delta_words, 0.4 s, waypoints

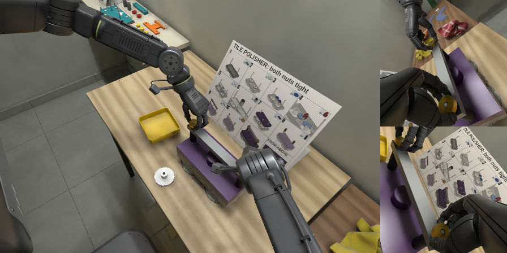R 146 556 287, 0 100 -2, 32 2 95, 20, tips 16 24 104, 19 57 105, 2 56 105, -8 34 52, -17 33 47. L 13 555 453, -2 100 3, -76 -3 65, 22, tips 13 -23 104, 21 -58 105, 6 -58 105, -8 -33 52, -17 -33 46. Base. Camera 724, 0 79 62, 100 0 0

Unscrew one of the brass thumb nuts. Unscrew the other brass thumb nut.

R right 4 ccw 46 close 13t495509498i500495499m503493498r500500497l500501497 L near 1 tipnear 1 ccw 46 tipright 2 close 14t502480493i497513497m500509497r500500497l500499497 B500500500
